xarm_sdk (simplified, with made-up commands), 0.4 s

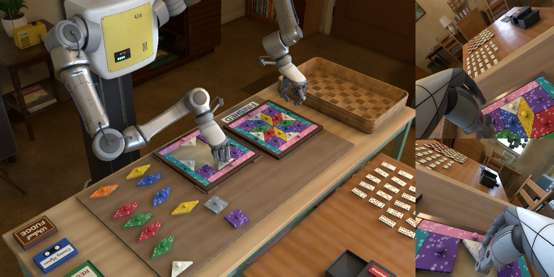R 586 25 43, 8 11 -99, 95 -31 4, 0, tips 18 40 122, 19 62 124, 7 47 74, -11 45 66. L 616 369 141, 0 -1 -100, -100 -9 0, 11, tips 17 -32 122, 18 -70 124, 7 -47 80, -11 -44 71. Base. Camera 1460 -905 1092, -57 56 -60, 70 71 0
right.set_servo_cartesian([586.2, 25.1, 43.5, 177.4, -7.4, 72.3])
right.set_gripper_position(0)
right.move_thumb(17.9, 39.7, 121.8)
right.move_index(18.8, 62.4, 123.8)
right.move_middle(7.4, 46.9, 73.7)
right.move_ring(-10.9, 44.6, 65.8)
left.set_servo_cartesian([616.3, 369.2, 141.5, -179.9, -0.3, -85.1])
left.set_gripper_position(87)
left.move_thumb(16.6, -31.8, 122.4)
left.move_index(17.9, -70.0, 124.0)
left.move_middle(6.9, -47.1, 79.9)
left.move_ring(-11.1, -43.7, 70.9)
base.move(0.0, 0.0, 0.0)

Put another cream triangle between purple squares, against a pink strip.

right.set_servo_cartesian([589.6, 25.3, 31.7, 177.8, -7.3, 72.3])
right.move_thumb(16.8, 42.6, 120.5)
right.move_index(19.0, 59.2, 122.2)
right.move_middle(7.3, 46.9, 73.5)
right.move_ring(-10.9, 44.6, 65.7)
left.set_gripper_position(91)
left.move_thumb(16.9, -31.9, 122.4)
left.move_index(17.9, -69.6, 123.9)
left.move_middle(6.9, -47.4, 79.6)
left.move_ring(-11.0, -43.9, 70.5)
base.move(0.0, -0.1, 0.0)
